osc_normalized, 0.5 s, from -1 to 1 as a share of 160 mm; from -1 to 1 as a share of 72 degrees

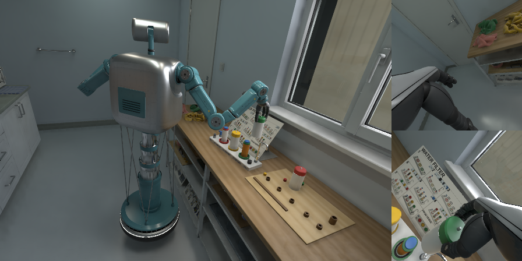R 176 -665 314, 0 0 -100, 88 -47 -1, 52, tips 15 12 124, 24 79 125, 7 79 125. L 329 482 281, 0 0 -100, -100 0 0, 96, tips 15 12 123, 21 -106 124, 4 -106 125. Base. Camera -1023 -697 741, 85 31 -43, 38 -92 8

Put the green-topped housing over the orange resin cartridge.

[0.027, 0.165, -0.068, 0.001, 0.002, 0.275, 0.22, 0.000, 0.000, 0.000, 0.000, 0.000, 0.000, 0.000, 0.000, 0.000, 0.000, 0.000, 0.000, 0.000, 0.000, 0.000, -1.00, 0.000, 0.000, 0.000, 0.000, 0.000, 0.000, 0.000, 0.000, 0.000, 0.000, 0.000, 0.000]
